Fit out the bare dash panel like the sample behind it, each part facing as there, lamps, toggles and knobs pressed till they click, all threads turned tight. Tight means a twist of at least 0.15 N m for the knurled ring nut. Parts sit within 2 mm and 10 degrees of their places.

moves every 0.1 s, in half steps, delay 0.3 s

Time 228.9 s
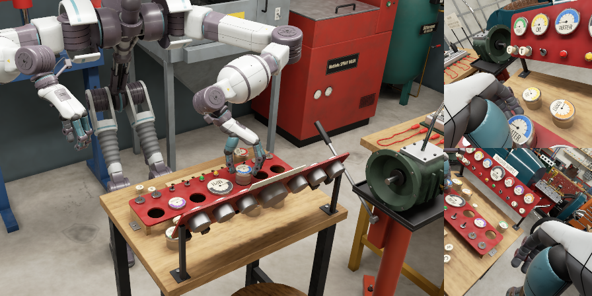C530 R397676568501600500573499432035t521530653i533586655m509586654e272638630 L524714592502597475400502501049t522477653i534407655m509407654e564644696

L500510500
L500510500
L500510500
L501510502
L501512502
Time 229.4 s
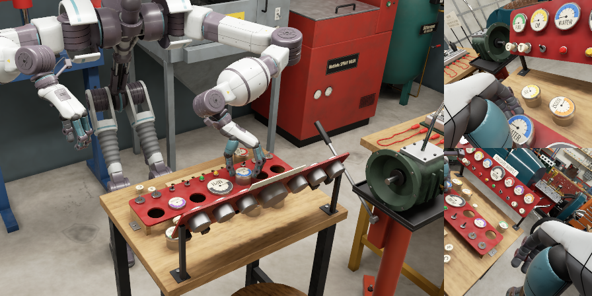C530 R397676568501600500573499432035t521530653i533586655m509586654e272638630 L524717592502597475400502501049t522477653i534407655m509407654e564646695

L500510500
L500510500e499498498
L500506500
R500500500
L498500501
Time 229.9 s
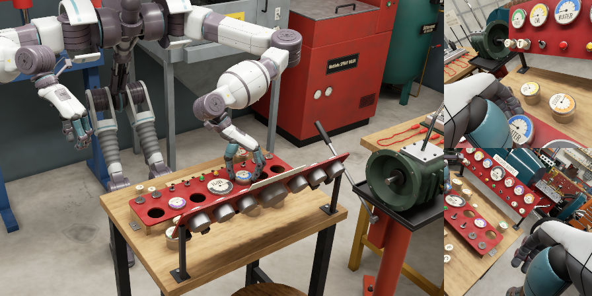C530 R397676569501600500573499432035t521530653i533586655m509586654e272638630 L524720592502597475400502501049t522477653i534407655m509407654e564647695

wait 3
L500502500t502487499i499507499m500506499
Lt501496500i500502500m500502500
Lt499500500i500499500m500499500
Lt499500500
Lt500500499i500499500m500499500
